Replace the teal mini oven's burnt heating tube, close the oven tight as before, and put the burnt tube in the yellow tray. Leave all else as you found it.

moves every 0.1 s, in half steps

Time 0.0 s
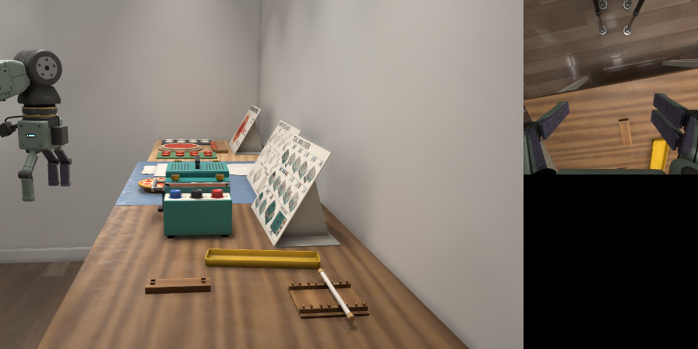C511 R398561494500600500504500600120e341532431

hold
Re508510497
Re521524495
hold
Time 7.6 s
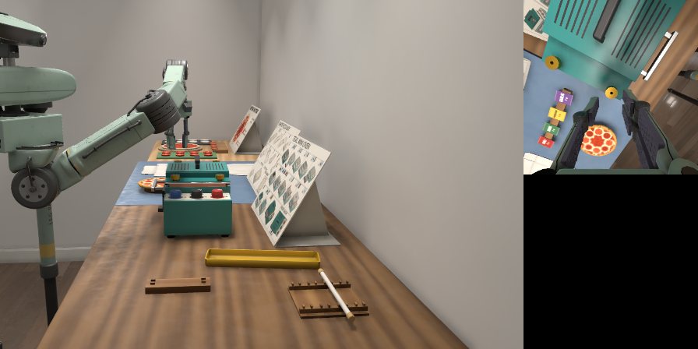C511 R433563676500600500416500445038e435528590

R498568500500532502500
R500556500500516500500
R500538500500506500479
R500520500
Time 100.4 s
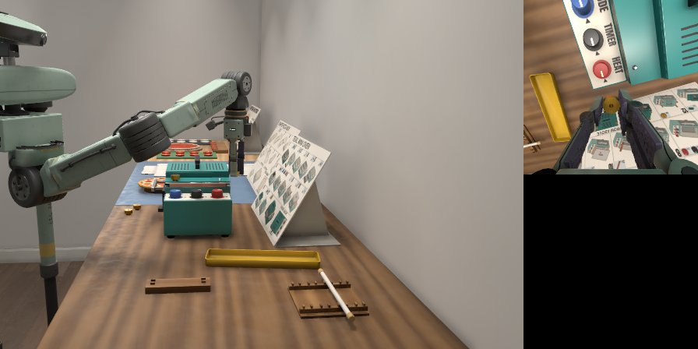C511 R487570607500600500522500598024e438538538

R535524464500608500500
R535526464500612500500
R529528469500610498500
R530532471500612498500
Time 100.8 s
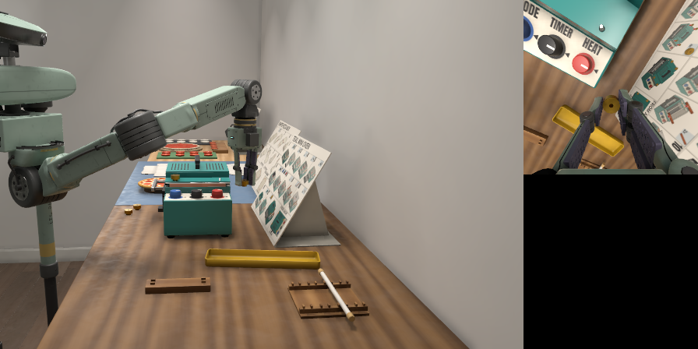C511 R494575600500600499585501553024e436537535

R528536473500612498500e488490488
R526540473500610500500
R520542476500612500500e498510488
R519544481500610498500e506524487
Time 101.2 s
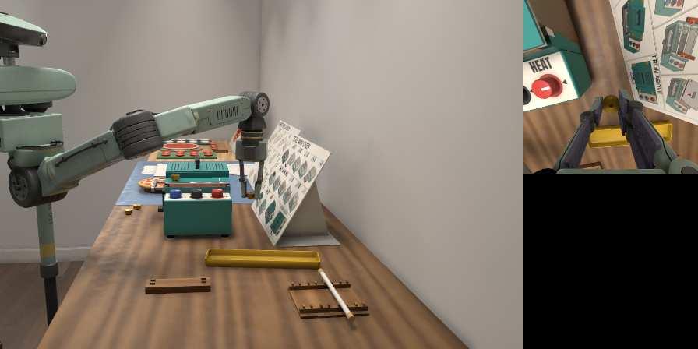C511 R498584595499600500597501477024e435536533

R518550483500612498500
R514554486500612500500
R509556491502612500500e504526485
R507558493500612498500e506530487
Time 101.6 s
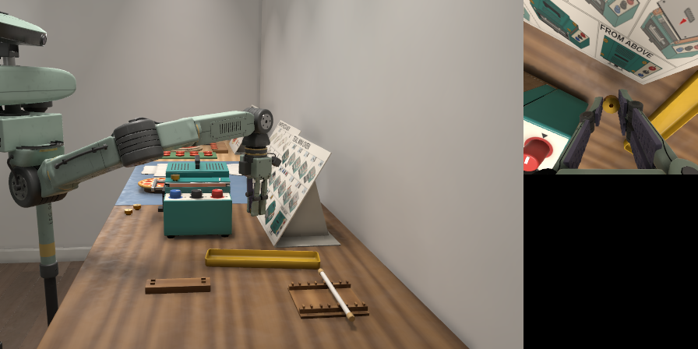C511 R501595593500600500553500415024e436541531

R503562495500612498500
R502564498500608500500
R500558500500586500500
R500554500500564500500
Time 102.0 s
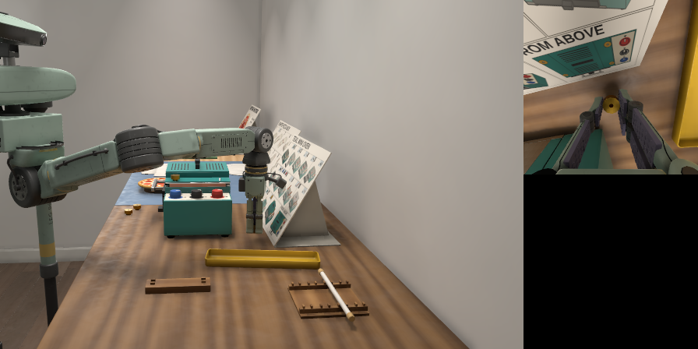C511 R502608592500600500487499401024e437544529

R500542500500534500500
R500530500
R500516500500502500500
hold
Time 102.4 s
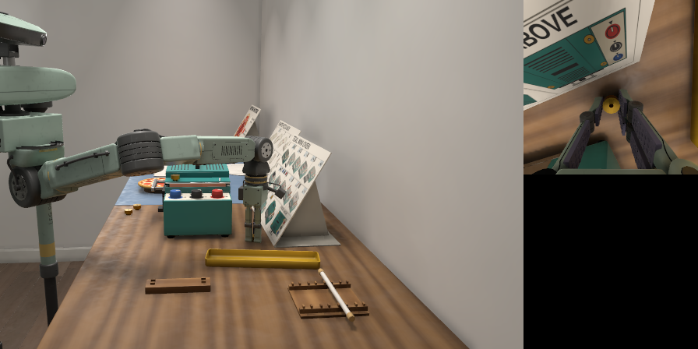C511 R502613592500600500477500403024e437546529

hold
R500502500500500500514
hold
hold
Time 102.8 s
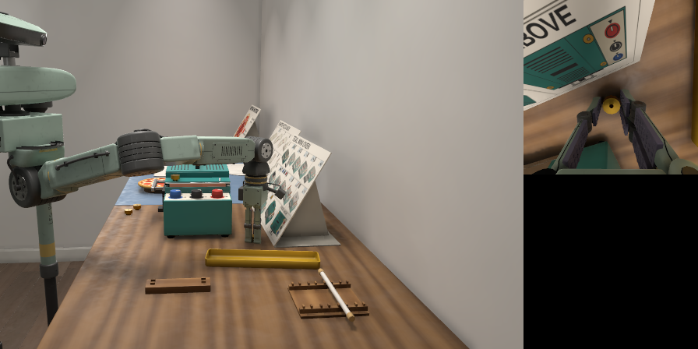C511 R502613592500600500477500403034e437546529

hold
hold
hold
R500480500
R500456500
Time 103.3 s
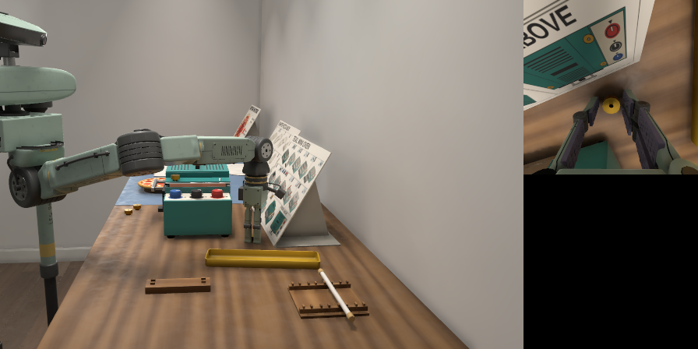C511 R502612592500600500477500403038e437546529

R498430500500506500500
R492416503500512500500e494484501
R483402507500520500500e492480501
R469398511500524500500e486466502
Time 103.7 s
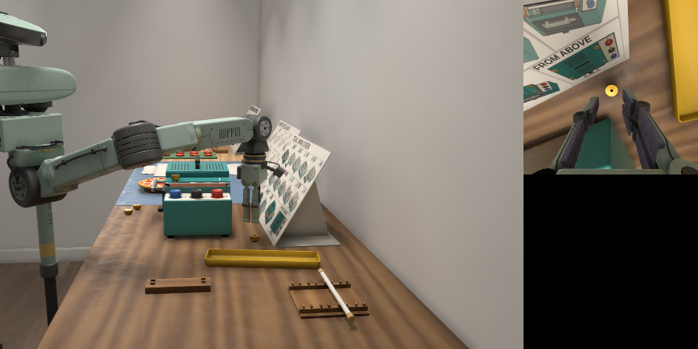C511 R500595593500600500470500405038e436541530

R454394518500528500500e484464503
R443402521500530500500e482466501
R431412527500530502500e478462500
R422422531500530502500e484472499
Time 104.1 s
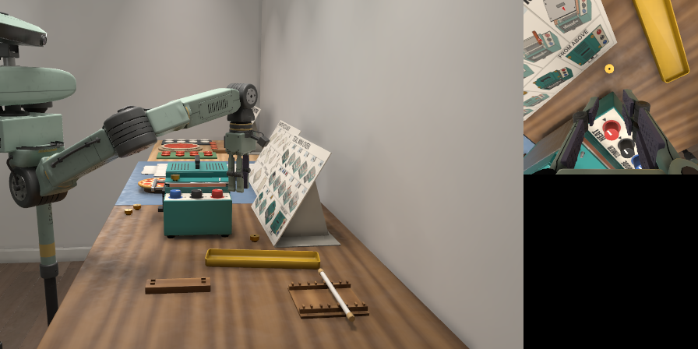C511 R489575597501600500451500413038e431533530

R410430535500532502500e483472497
R404440536500532502500e488480498
R399448539500532502500e488482502
R397458541500530502500e488482504
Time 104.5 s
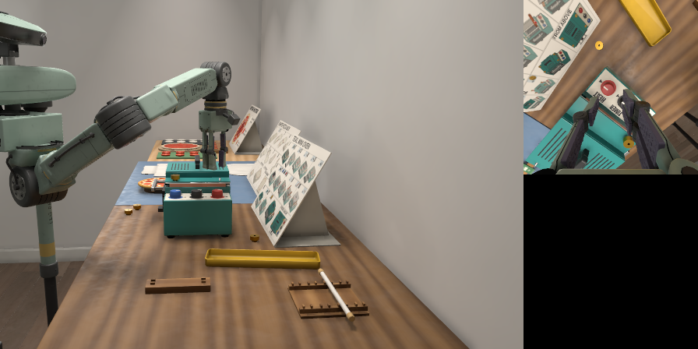C511 R470562604501600500433501426038e428529529

R395466541500530502500e497490507
R395476541500528502500e495486509
R403490538500524502500e498488511
R414502534500520502500e508500513
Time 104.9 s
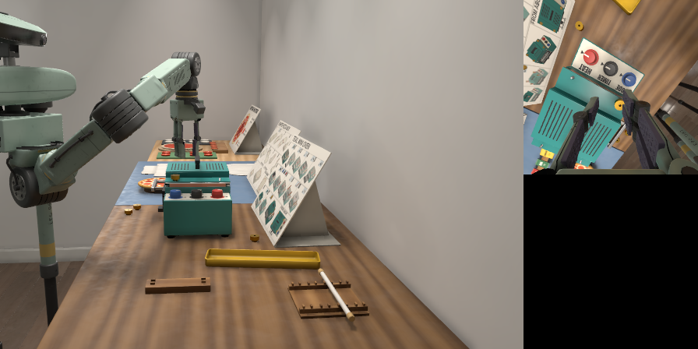C511 R449557613501600500419501441038e426525530

R445516521500512502500e515514508
R475528510501506504500
R492522503
R498510502500500502500
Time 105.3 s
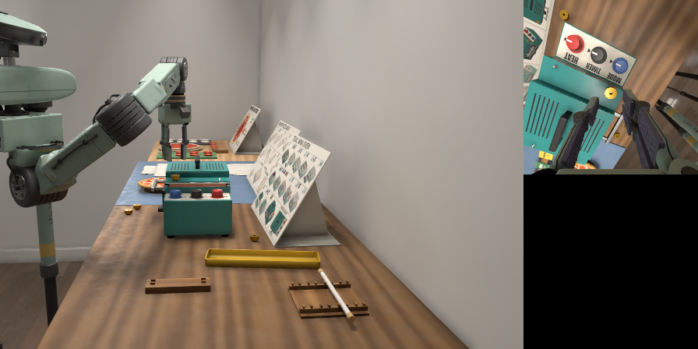C511 R441560615500600500416500446038e428527530

hold
R500500500
hold
hold
R500520502500522500500
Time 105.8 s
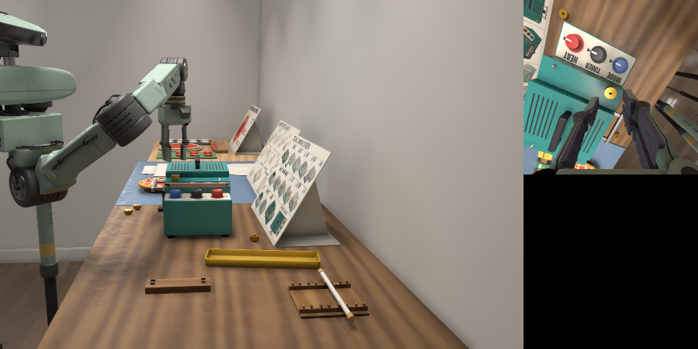C511 R441560615500600500416500446038e428527530

R500540502500542500500
R500556500500548500500
R500556500500538500500e496504488
R500548500500522500500
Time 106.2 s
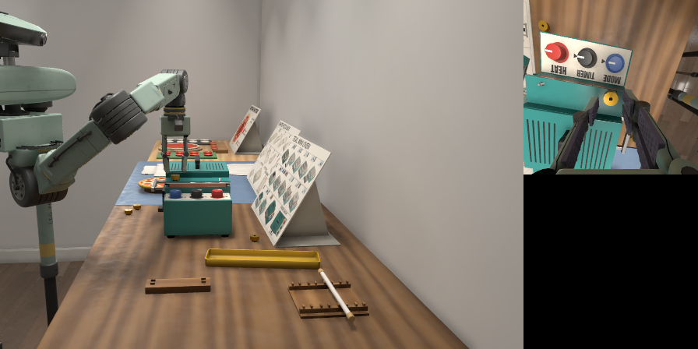C511 R441570616500600500404500472038e426526528

R500534502500508500479
R500518500
hold
hold
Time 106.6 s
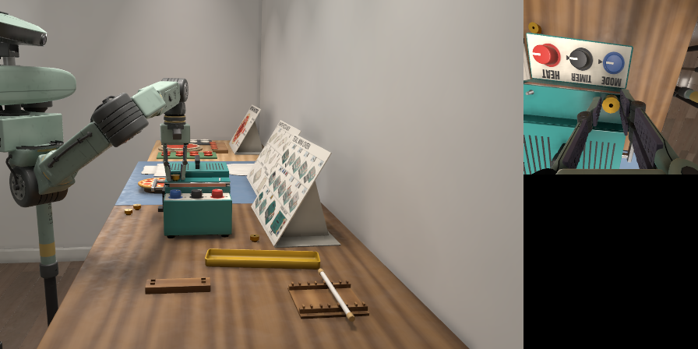C511 R441575616500600499403500475026e427527528

R500500500
hold
hold
R500500500502500500490
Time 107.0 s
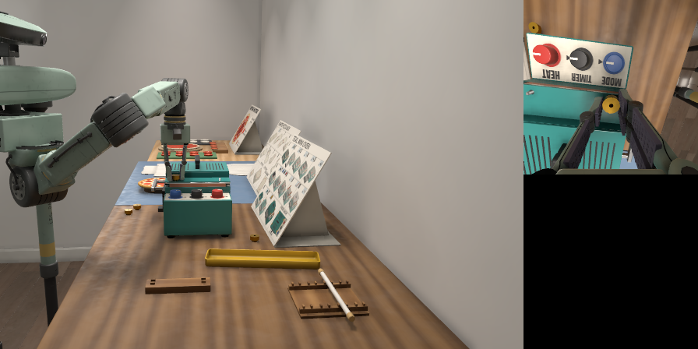C511 R441575616500600500403500475024e427527528

hold
hold
hold
hold
R500500500500450500500
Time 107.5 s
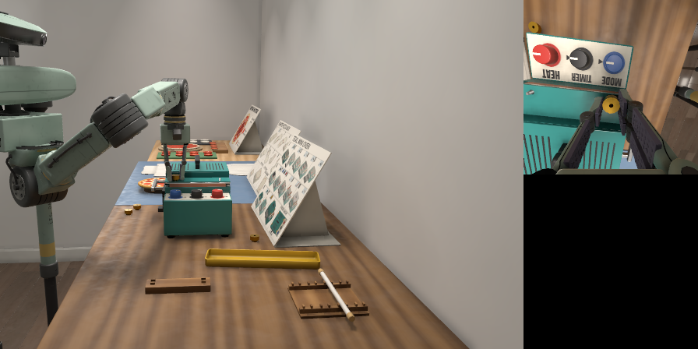C511 R441575616500600500403500475024e427528527

R500500500500402500500e538554508
R500500500500378500500
R500500500500376500500
R500500500500372500500e526542512
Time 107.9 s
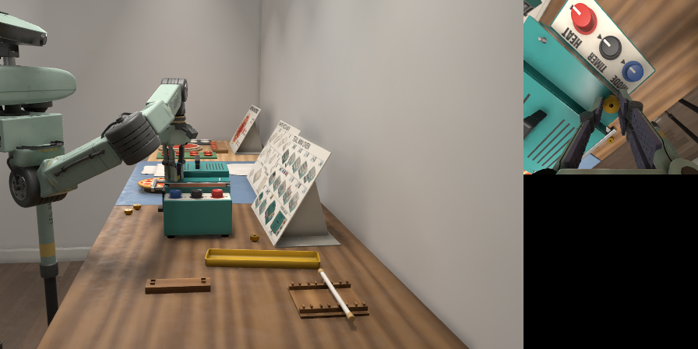C511 R441575616500600500448500415024e434539529

R500500500500376500500e513522508
R500500500500376500500e505508505
R500500500500376500500e500498502
R500500500500376498500e500498500
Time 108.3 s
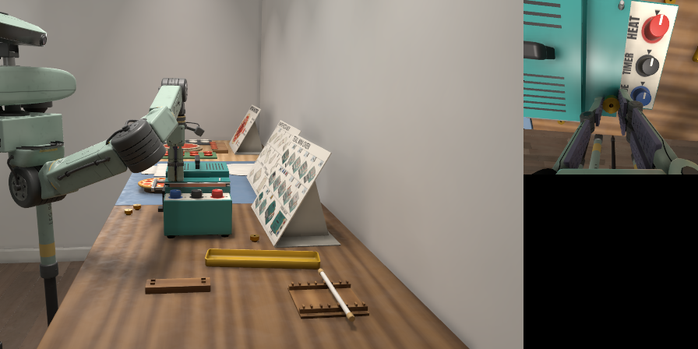C511 R441575616500600500533500406024e436542530

R500500500500376498500e502504502
R500500500500376500500e500500500
R500500500500374500500e494490499
R500500500500372500500e496492499
